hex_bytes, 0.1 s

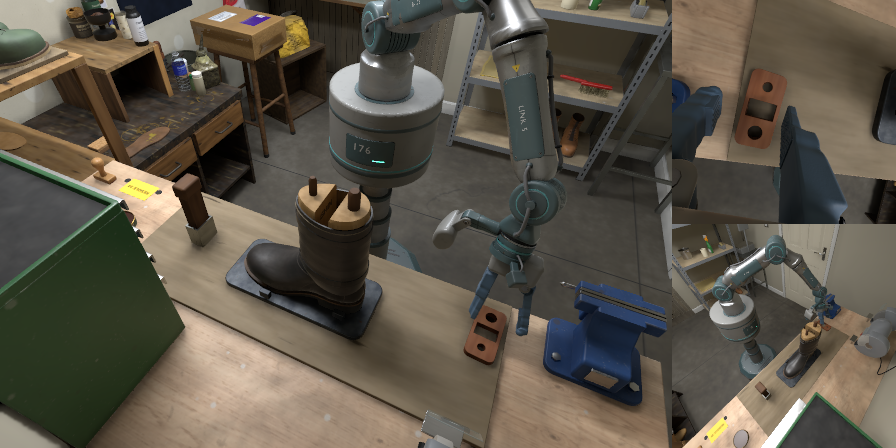R 285 670 412, -22 93 -29, -87 -6 49, 71. Base. Camera 1627, 0 72 70, 100 -1 0

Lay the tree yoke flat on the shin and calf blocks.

7F97F87FD7FF7EA7E72D1800800800
